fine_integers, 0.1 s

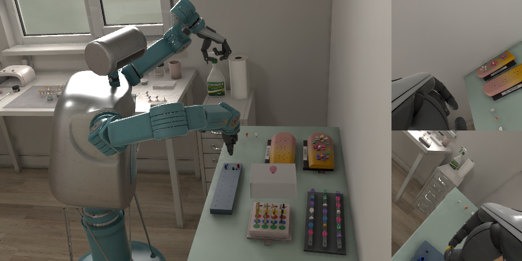R 519 -126 79, 2 5 -100, 33 94 6, 0, tips 15 36 124, 16 55 126, 6 44 71. L 515 84 336, 0 0 -100, -100 0 0, 7, tips 18 -31 106, 18 -63 108, 7 -43 74. Base. Camera 338 -1524 879, 4 89 -45, 99 -9 -9
51925,-12599,7873,5183,30855,874,0,1493,3565,12424,1602,5528,12617,579,4381,7121,51492,8368,33595,22167,-22258,46,745,1754,-3060,10631,1787,-6295,10786,661,-4316,7363,0,0,0

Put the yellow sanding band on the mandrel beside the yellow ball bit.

53253,-16929,9195,6934,30485,857,0,1520,3801,12359,1640,5224,12532,576,4384,7112,51485,8330,33598,22172,-22261,40,749,1743,-3037,10649,1848,-6296,10788,660,-4316,7341,13,-29,-3
